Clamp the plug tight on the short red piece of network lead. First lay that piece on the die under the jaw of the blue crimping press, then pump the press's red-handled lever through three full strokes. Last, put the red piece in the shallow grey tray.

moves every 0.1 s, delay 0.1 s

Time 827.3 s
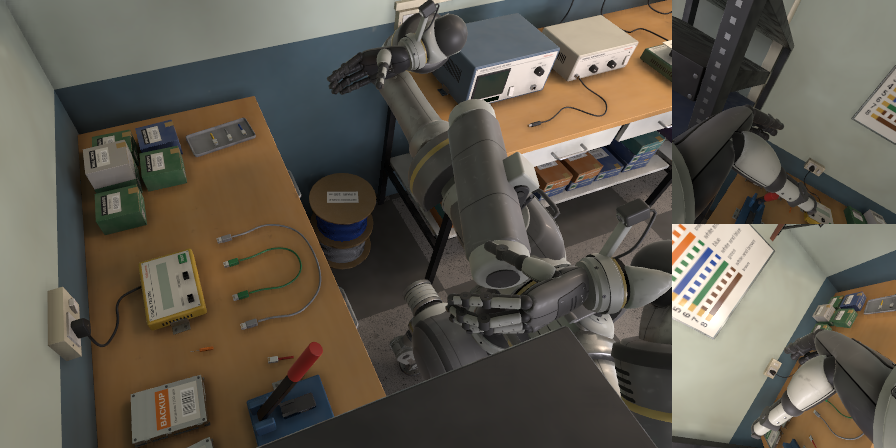C552 R511623427450509414418527550081t513490603i518589604m503590605r489590602l476588586e534669505 L542613322421530554558508581081t513510603i518411604m503411605r489410602l476412586e594652256

hold
Rm500499500
Ri498500500m500484499r500491501l500498501
Ri496500500m500463488r500464495l502480506
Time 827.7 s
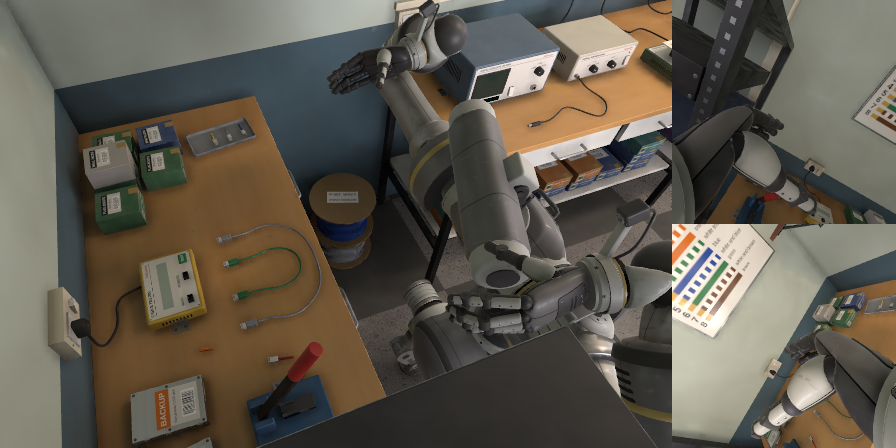C552 R511623427450509414418527550081t513490603i517589604m503585605r489588602l476587586e534669505 L542613322421530554558508581081t513510603i518411604m503411605r489410602l476412586e594652256

Ri496500500m501453468r502446473l505455497
Ri497500500m502465463r502457456l506449473
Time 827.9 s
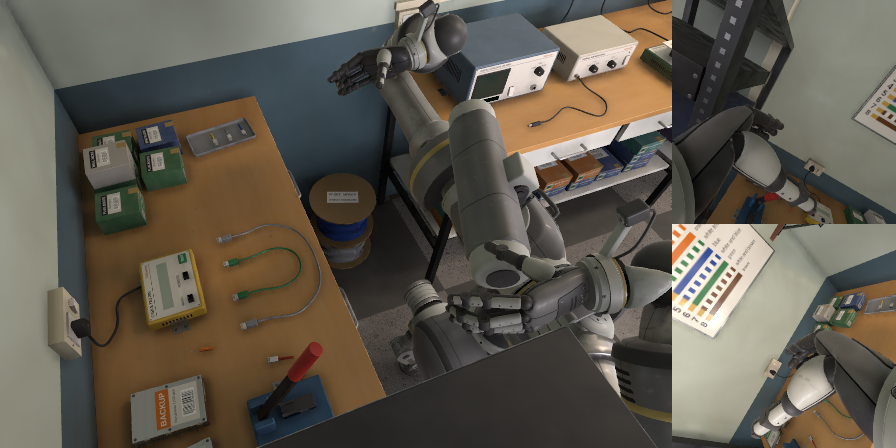C552 R511623427450509414418527550069t513490603i514589604m504552592r490553596l478565591e534669505 L542613322421530554558507581081t513510603i518411604m503411605r489410602l476412586e594652256

Rl503468461
Rm501496489l502490471
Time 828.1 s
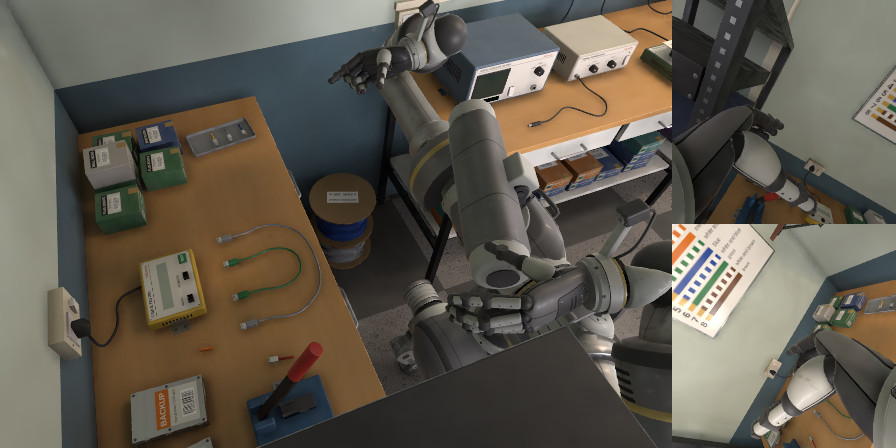C552 R511623427450509414418528550061t513490603i513589604m505537569r491533563l482532565e534669505 L542613322421530554558507581081t513510603i518411604m503411605r489410602l476412586e594652256

Rm500499494l501500488
Rr500501496l501500495
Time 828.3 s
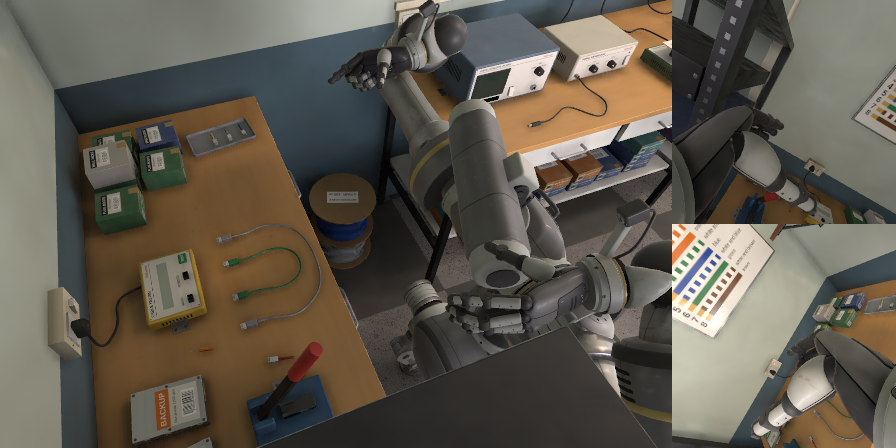C552 R511623427450509414418527550061t513489603i513589604m505537565r491533559l482533554e534669505 L542613322421530554558507581081t513510603i518411604m503411605r489410602l476412586e594652256

R498503498500497498500t500502501i500498501m500500497
R494507494499492494500t500507502i500493502m500500498r500500497
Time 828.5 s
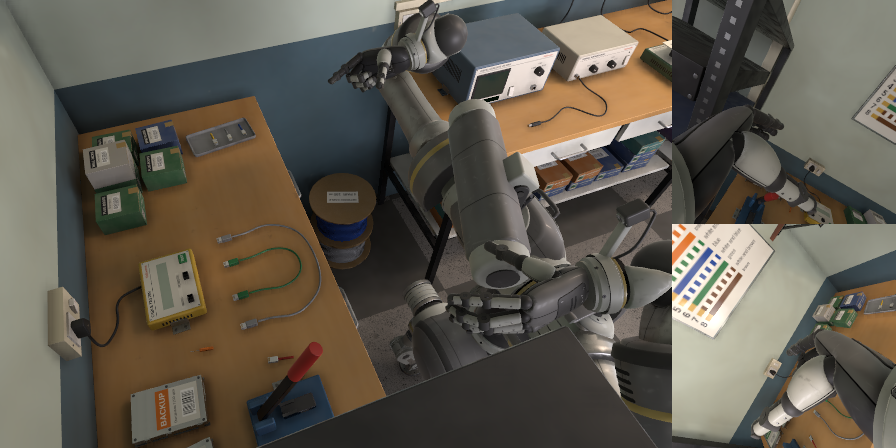C552 R511624426452509413418528549060t513490603i513588604m505536563r491534557l482533551e534670504 L542613322421530554558507581081t513510603i518411604m503411605r489410602l476412586e594652256

R489511490498486490500t500503501i500498501m500500499l500500499
R485515487496480487500t500505501i500496501r500500499
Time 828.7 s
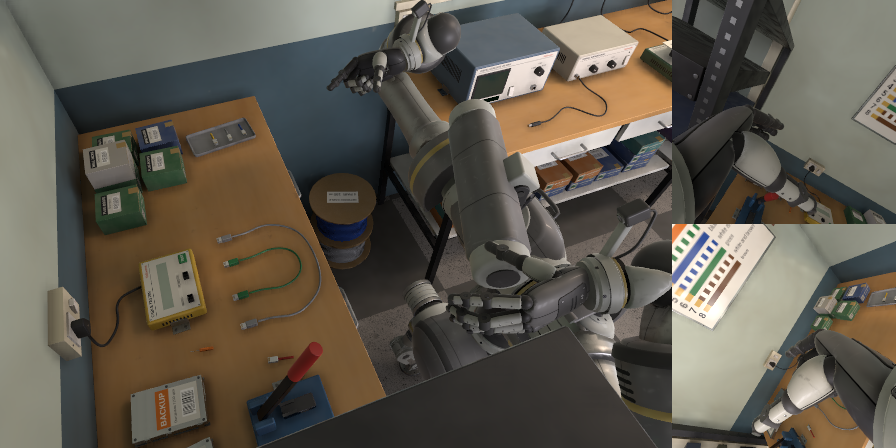C552 R509626424461511408415535540053t513494605i513583606m505536562r491534556l482533550e532673504 L542613322421530554558507581081t513510603i518411604m503411605r489410602l476412586e594652256

R483517485492476484500t500509502i500494501m500500498r500500498l500500498
R483517484488474482500t500502500i500499500m501500500r500501500l500500499
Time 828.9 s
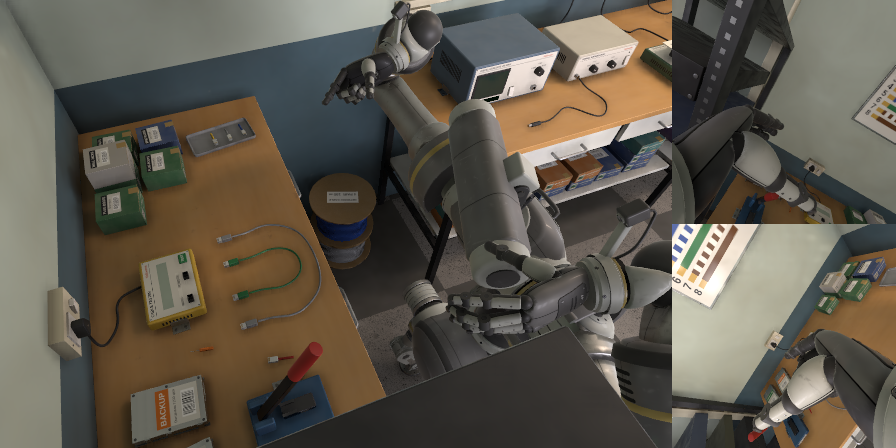C552 R506630420480510403415547522049t513497605i513579607m505536562r491534555l482533550e530679503 L542614322421530554558507581081t513510603i518411604m503411605r489410602l476412586e593652256

R482516483484475481500t500505501i500498500m500500499r500500499
R481514484481477481500t500496499i500507498m500500501r500500501l500500501
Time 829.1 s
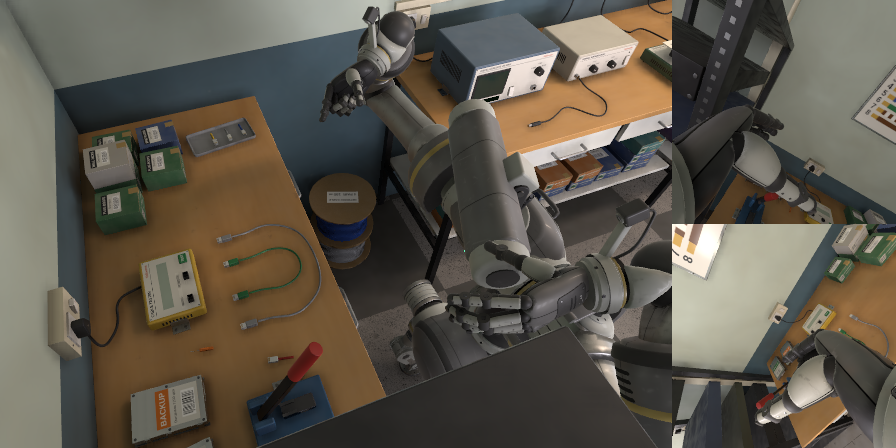C552 R503633416500500400421561500045t513499606i513576607m506536561r492534555l482533549e528686502 L542613322421530554558507581081t513510603i518411604m503411605r489410602l476412586e593652256

R479512485479480480500t500501500i500503499
R478512486477484478500t500497499i500508498m500500501
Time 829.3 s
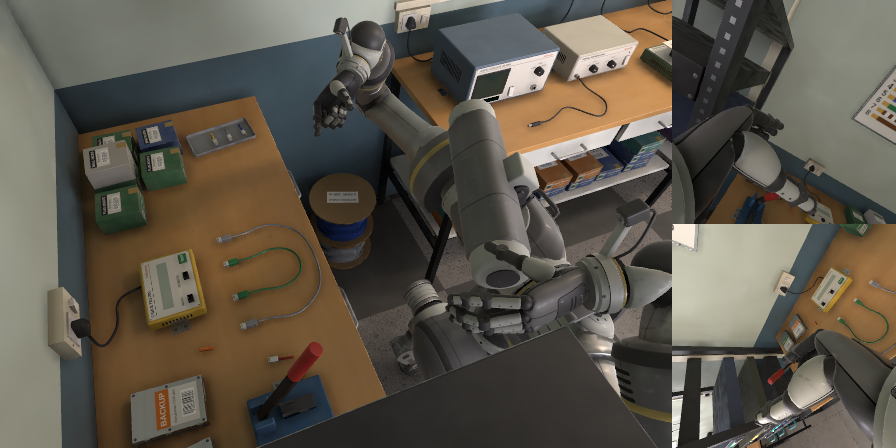C552 R499635413514483402433570478047t513498605i513577607m505536562r492534555l482533550e527693500 L542613322421530554558507581081t513510603i518411604m503411605r489410602l476412586e593652256

R476512485477487476500t500501497i500503497
R475513484478490474500t500501496
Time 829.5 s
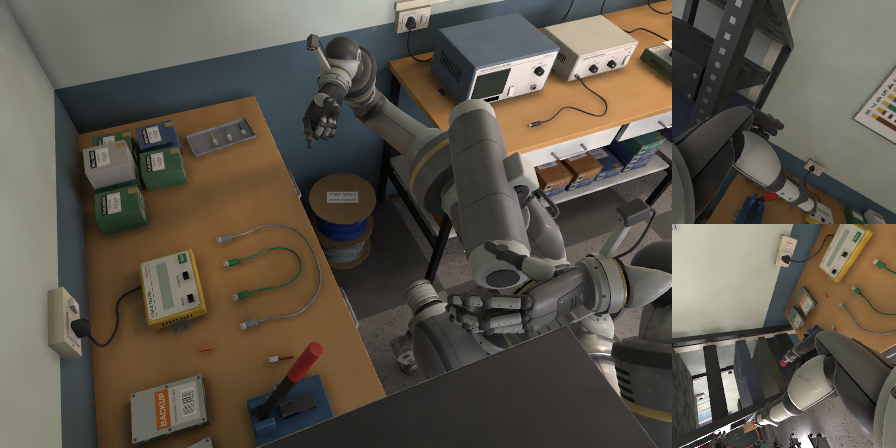C552 R494637410519463409449576459048t513498605i513580607m505536562r492534556l482533550e526699498 L542613322421530554558507581081t513510603i518411604m503411605r489410602l476412586e593652256

R474515483479492472500t500503495
R474517481481494471500i499499496
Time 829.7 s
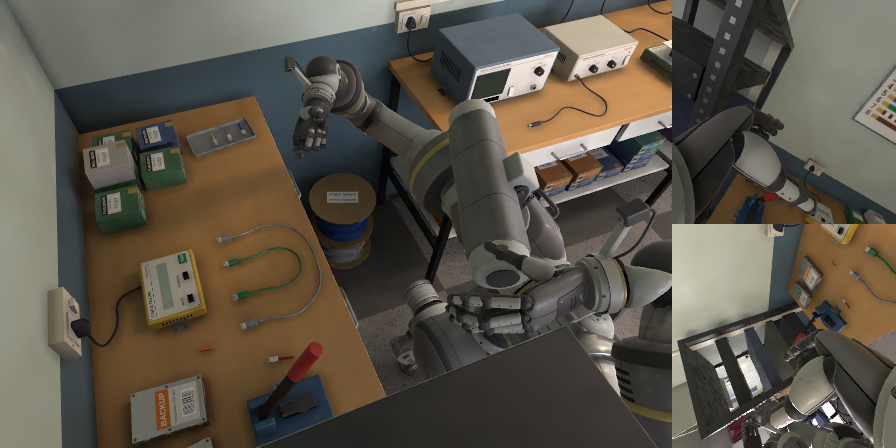C552 R488640406515445417469577444046t513500602i513580604m505536562r492534556l482533550e526703496 L542613322421530554558507581081t513510603i518411604m503411605r489410602l476412586e593652256

R476519479483495469500t500504500i500495499r500500499
R479521476485495468500t500501499i500499498r500501500
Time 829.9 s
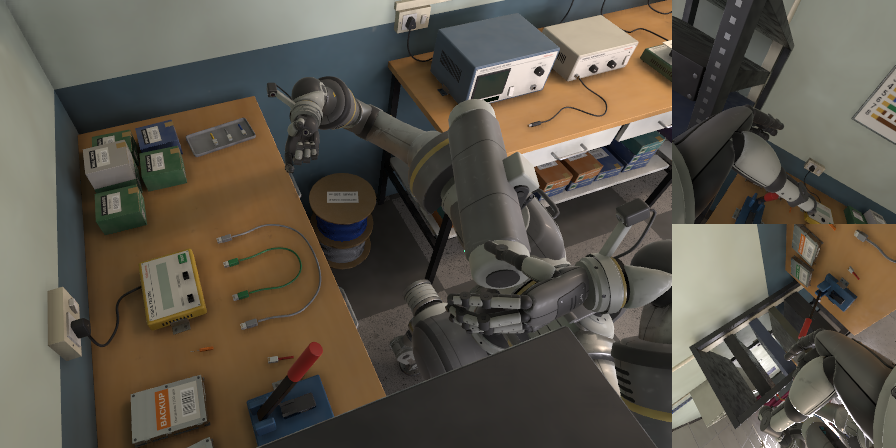C552 R482644402503433426489574433043t513502600i513577603m505536562r492534555l482533550e525706494 L542613322421530554558507581081t513510603i518411604m503411605r489410602l476412586e593652256

R482523474488494467500t500503496i500498495r500501500
R484524472490494466500t500502499i499500500r500500501
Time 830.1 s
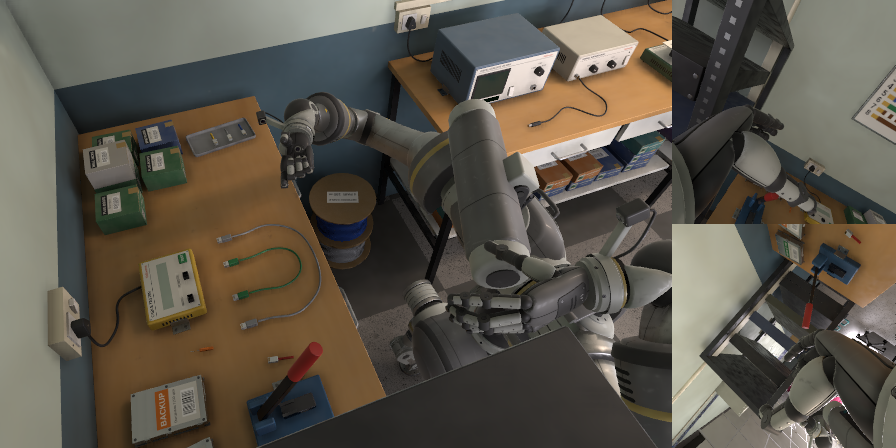C552 R477648396489427432511567426041t513503599i513576601m505536562r492534555l482533550e523708493 L542613322421530554558507581081t513510603i518411604m503411605r489410602l476412586e593652256

R487525471492495465500t500506499i500495500m500500498r500500498l500500499
R491525470493494465500t500502496i500498496m500500501r500499500l501500500
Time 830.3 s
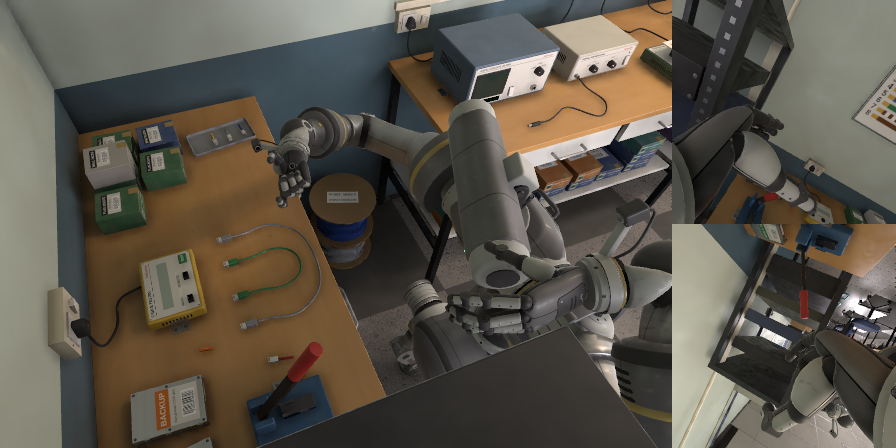C552 R474654390472428436530556423038t513505599i512575602m505536562r492534555l482533550e521708491 L542614322421530554558507581081t513510603i518411604m503411605r489410602l476412586e593652256

R495526470494494466500t499502494i500498494m500500501
R497527470496494465500i500499494m500500501r500500501l500500501
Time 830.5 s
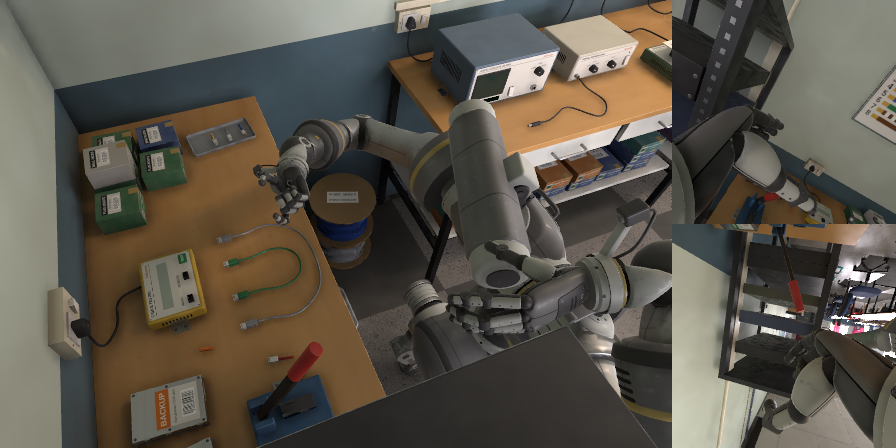C552 R472660383457435438547542423035t513507595i513572597m505536562r492533555l482533550e519709489 L542613322421530554558507581081t513510603i518411604m503411605r489410602l476412586e593652256

R499526471497494465500t500502496i500497494
R501526472497494465500t500501501i500498500
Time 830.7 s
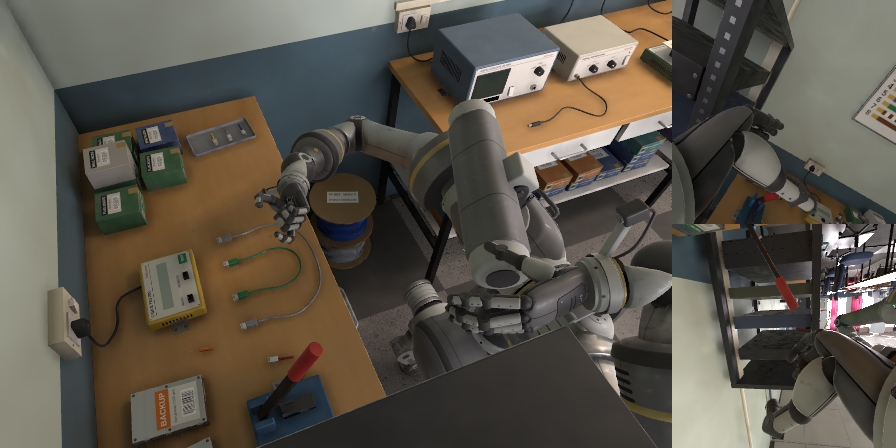C552 R471666377444447437560526424034t512508593i513571594m505536562r492534556l482533550e516707488 L542613322421530554558507581081t513510603i518411604m503411605r489410602l476412586e593652256

R502527473498494465500t500505499i500495499m500500498r500500498l500500498
R503528475499495464500t500503498i500498498m500501500r500500499l501500500
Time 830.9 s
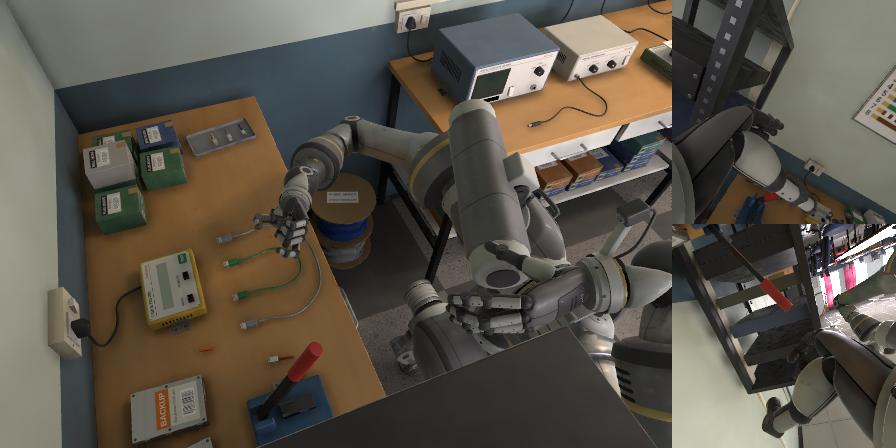C552 R471672371434462435568507427032t513509593i513569594m505536562r492534555l482533550e513706486 L542613322421530554558507581081t513510603i518411604m503411605r489410602l476412586e593652256

R503528477500497464500t501504497i501498497m500500501r500500501
R502529478500498464500i501499498m500500501r500500501
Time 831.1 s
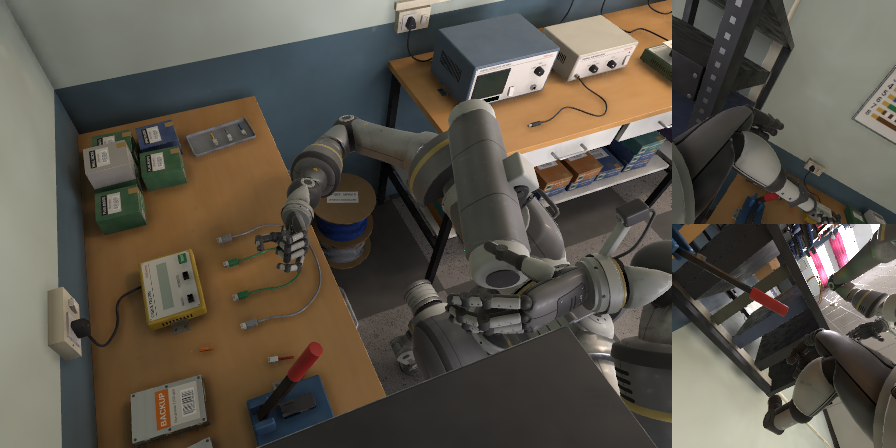C552 R472679365428481433569488429028t513512591i513567592m505537562r492534555l482533550e510704484 L542614322421530554558507581081t513510603i518411604m503411605r489410602l476412586e593652256

R500531479501499464500t500502500i500499500
R499533479503501464500t500502500i500496500m500500499r500500499l500500499
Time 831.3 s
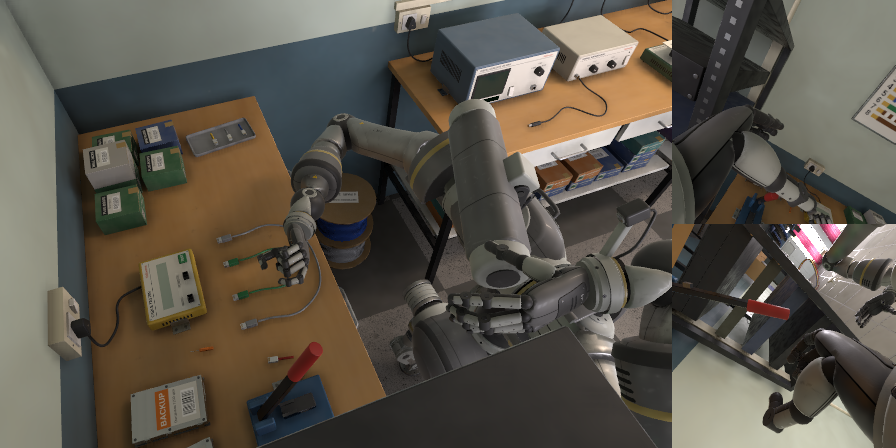C552 R472687361426502433564470429026t513513590i514567591m505537563r492534556l483533550e507701482 L542613322421530554558507581081t513510603i518411604m503411605r489410602l476412586e593652256

R497535480506503465500t500501500i500499500m500499500r499500500l499500500
R496539480509505466500t500503500i500496500m500500501r500500501l499500500
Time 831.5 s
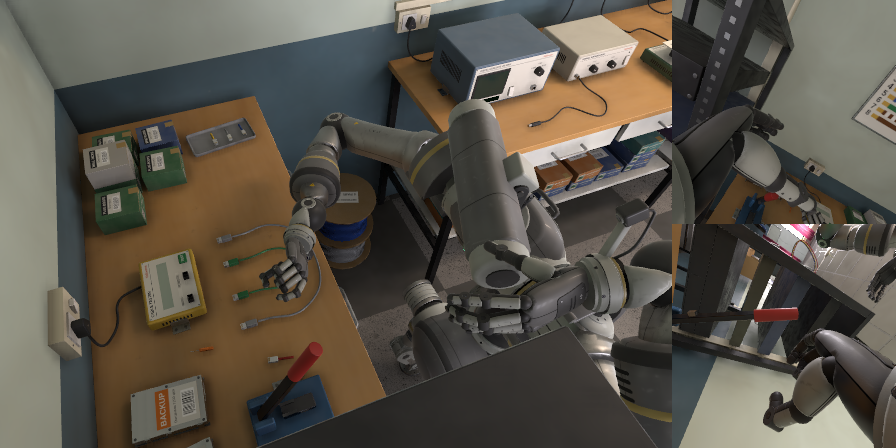C552 R471695356428524435552457426024t513514591i513565591m505537562r492534555l482533550e502697479 L542613322421530554558507581081t513510603i518411604m503411605r489410602l476412586e593652256

R494543481513507468500i500496500m500500501r500500501l500500501
R493546482518507470500t500503500l501500500
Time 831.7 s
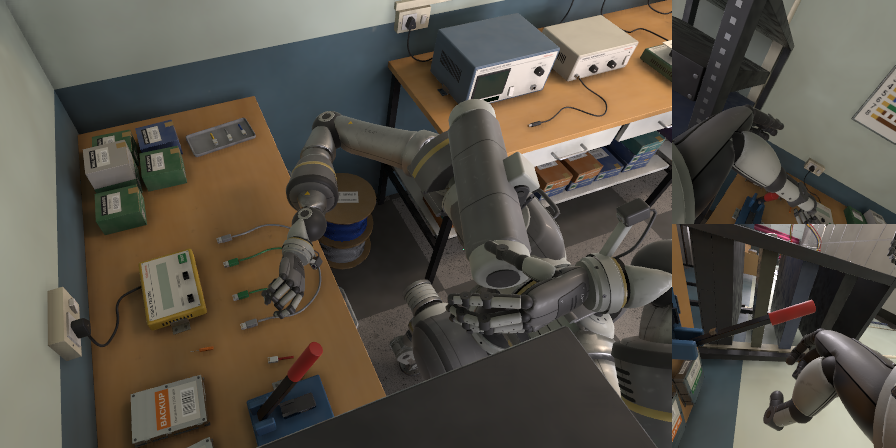C552 R470705352434547442537453420021t513516591i514563591m505536563r492534556l482533550e497693474 L542613322421530554558507581081t513510603i518411604m503411605r489410602l476412586e593652256

R493547485523507473500t501502500i501496500
R494546488527506478500t501502500e475465463
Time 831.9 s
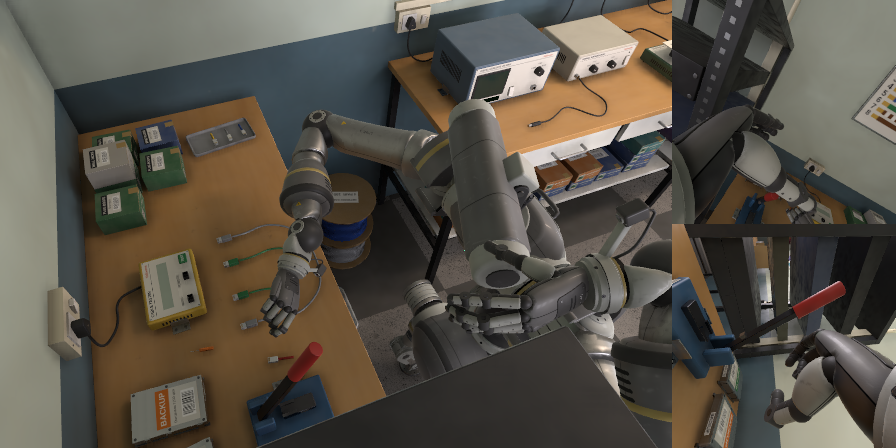C552 R469716349443568455524461411019t513517591i514561591m505536563r492534556l482533550e491685467 L542614322421530554558507581081t513510603i518411604m503411605r489410602l476412586e593652256

R495539493527504483500t501502500
R497530496526502487500t500500499i500498500m500500499r500500499
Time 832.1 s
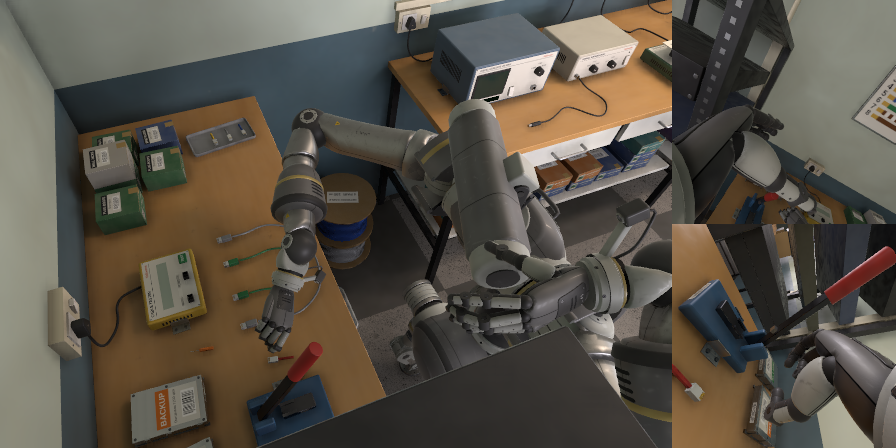C552 R468726348451583472517478404017t514519591i514559591m505536563r492534556l482533550e487678459 L542614322421530554558507581081t513510603i518411604m503411605r489410602l476412586e593652256

R498519499521500491500t500503499i500496499m500500498r500500498l500500498
R500511500515499494500t499500500i499500500m500500499r500500499l500501500
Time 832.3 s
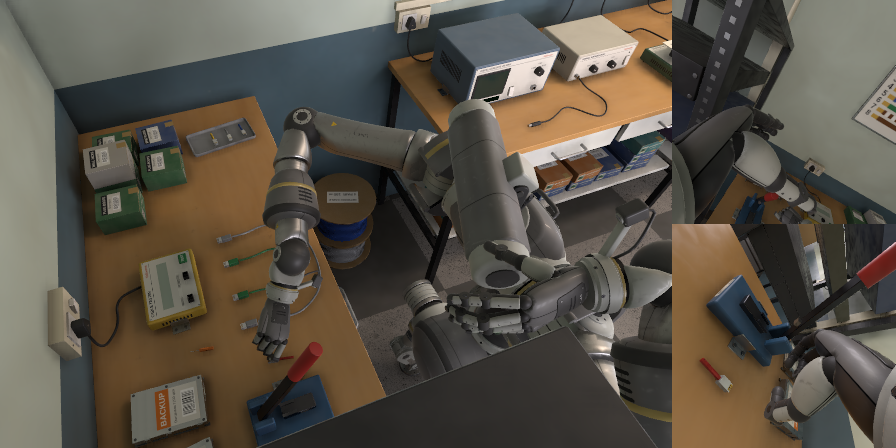C552 R468731348457589487515493401016t514519590i514557591m505537562r492534555l482533550e484672452 L542613322421530554558507581081t513510603i518411604m503411605r489410602l476412586e593652256

R501506500508500497500t500501500l500500501
R500502500503500499500m500500501r500500501l500500501
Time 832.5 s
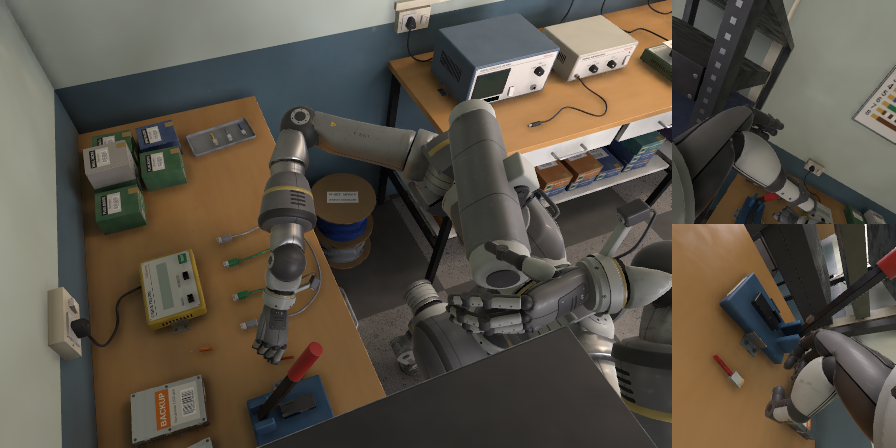C552 R468732348459591493516499401015t514520590i514558591m505536562r492534555l482533550e484669449 L542613322421530554558507581081t513510603i518411604m503411605r489410602l476412586e593652256

R500501500i500501500
hold
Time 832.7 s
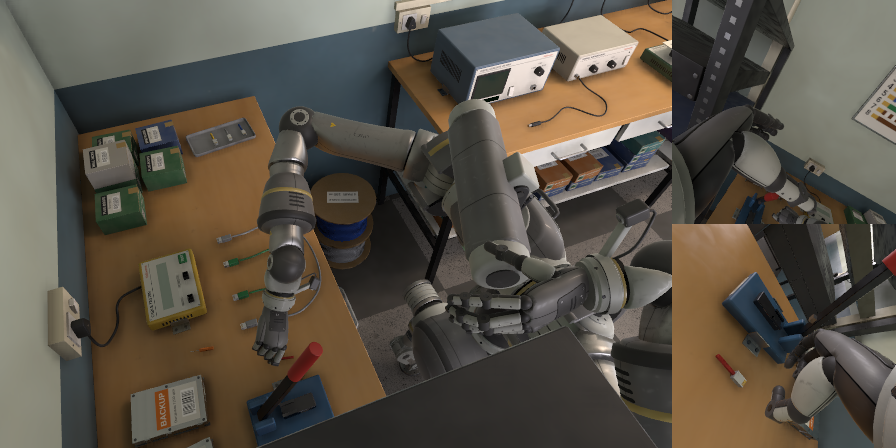C552 R468732348460591494516500401015t514520590i514559591m505536562r492534555l482533550e483669448 L542614322421530554558507581081t513510603i518411604m503411605r489410602l476412586e593652256

hold
R501507500
R501518500500501500500
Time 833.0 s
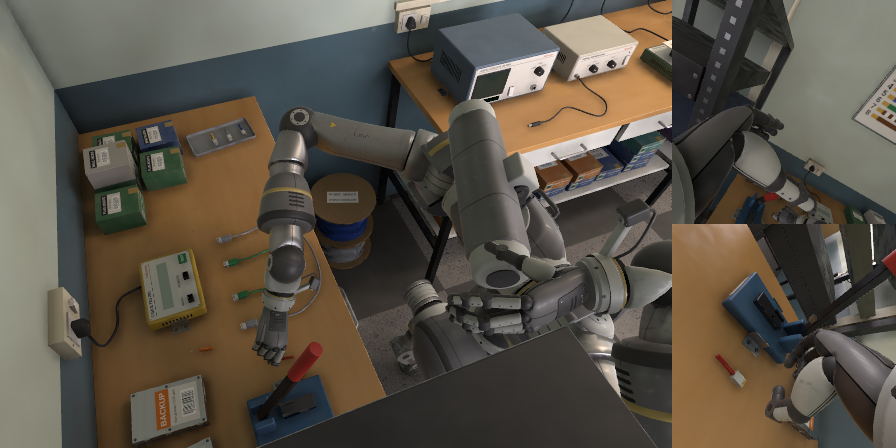C552 R468732348460591493516500401015t514520590i514559591m505536562r492534555l482533550e483670448 L542613322421530554558507581081t513510603i518411604m503411605r489410602l476412586e594652256

R501527499500502500500
R501532499500503500500e498520494
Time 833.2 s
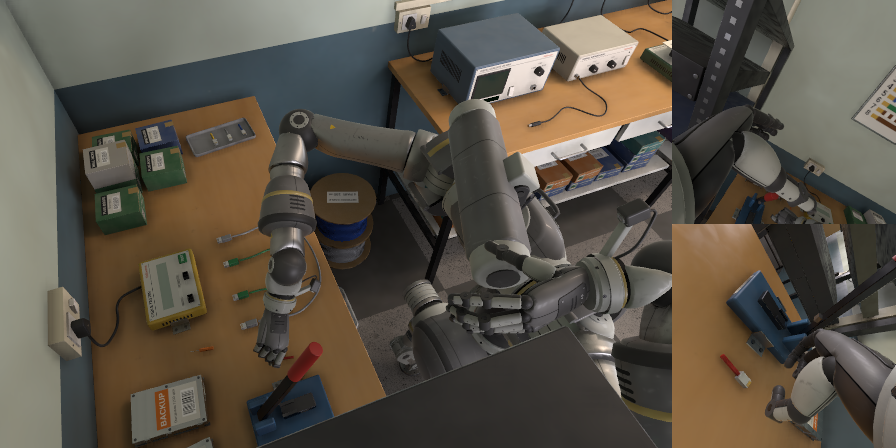C552 R468737348460591494515500401015t514520590i514559591m505536562r492534555l482533550e483674448 L542613322421530554558507581081t513510603i518411604m503411605r489410602l476412586e593652256

R501530500
R501523500
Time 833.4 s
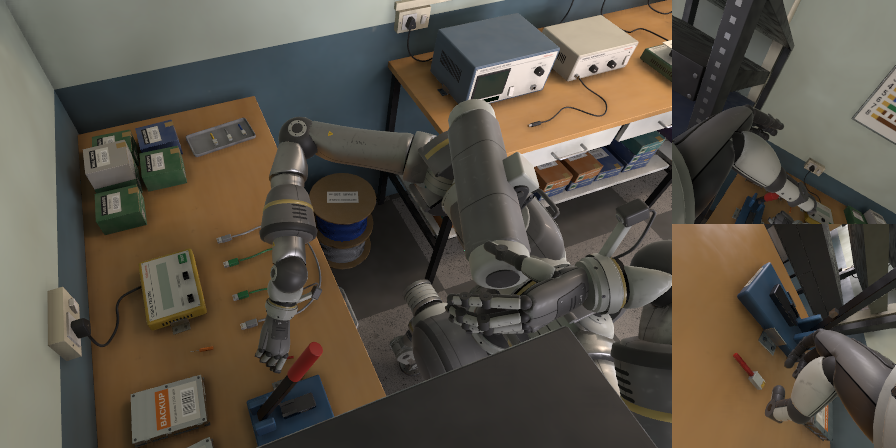C552 R468745348460591495513500401015t514520590i514559591m505536562r492534556l482533550e483678446 L542614322421530554558507581081t513510603i518411604m503411605r489410602l476412586e593652256

R501513500
R500505500
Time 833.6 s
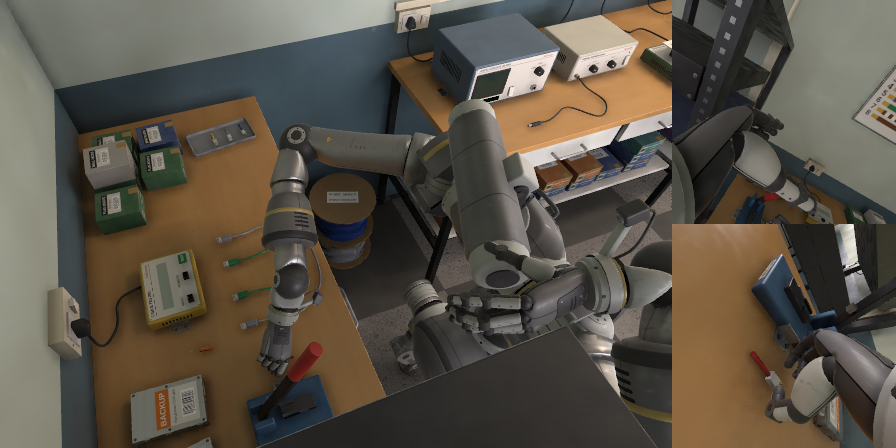C552 R468749348460591495513500401015t514520590i514559591m505536562r492534556l482533550e483681446 L542613322421530554558507581081t513510603i518411604m503411605r489410602l476412586e593652256

hold
hold
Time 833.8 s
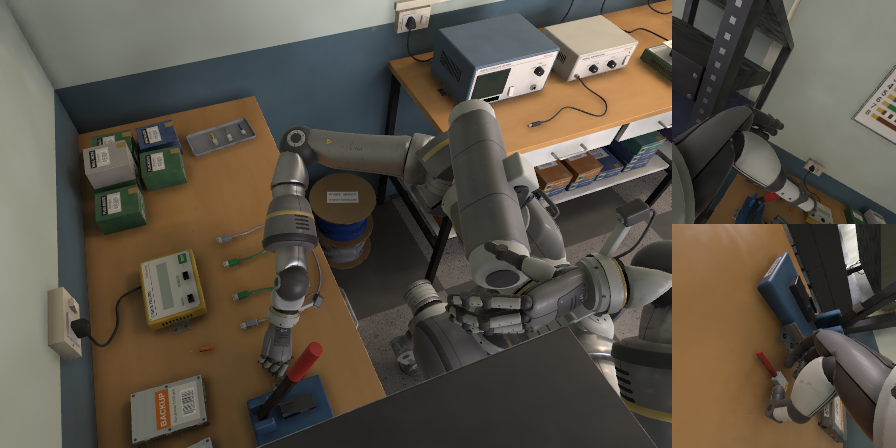C552 R468750348460591495513500401015t514520590i514559591m505536562r492534556l482533550e483681446 L542613322421530554558507581081t513510603i518411604m503411605r489410602l476412586e593652256

hold
Rt500503500i500497500
Rt501504500i501495500
hold
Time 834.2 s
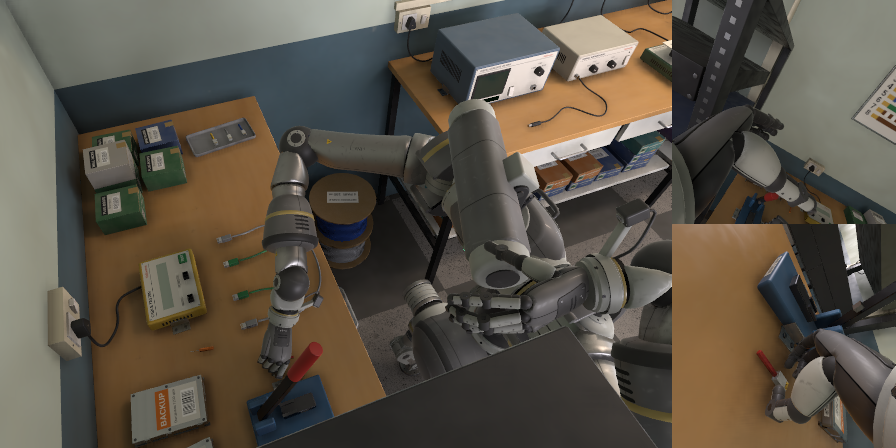C552 R468750348460591495513500401012t514522590i514556591m505536562r492534556l482533550e483681446 L542613322421530554558507581081t513510603i518411604m503411605r489410602l476412586e593652256

Rt500503500i500495500
Ri500495500
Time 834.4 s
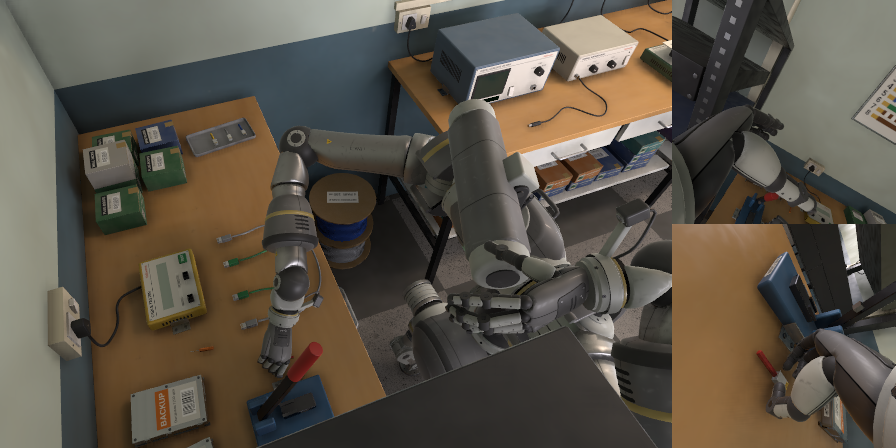C552 R468750348460591495513500401009t515524590i515554591m505536562r492534556l482533550e483681446 L542613322421530554558507581081t513510603i518411604m503411605r489410602l476412586e593652256

Rt500502500
Rt500502500i500495500
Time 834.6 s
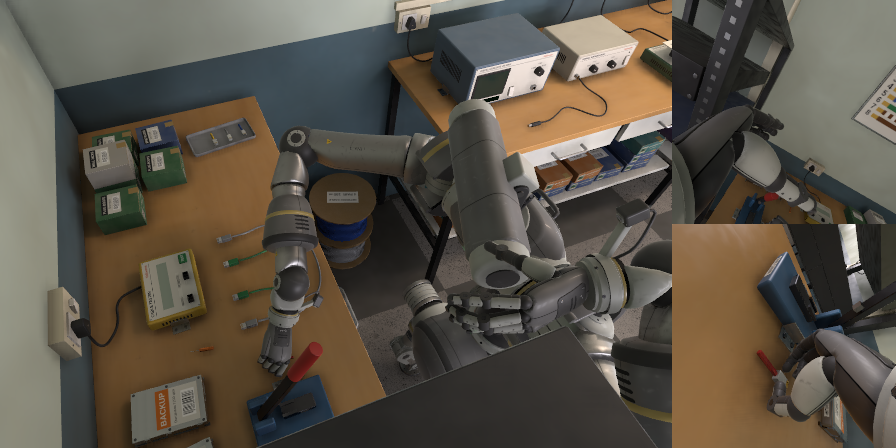C552 R468750348460591495513500401006t514525590i515551591m505536562r492534556l482533550e483681446 L542613322421530554558507581081t513510603i518411604m503411605r489410602l476412586e593652256

Rt500503500i500495500
Rt500503500i501495500
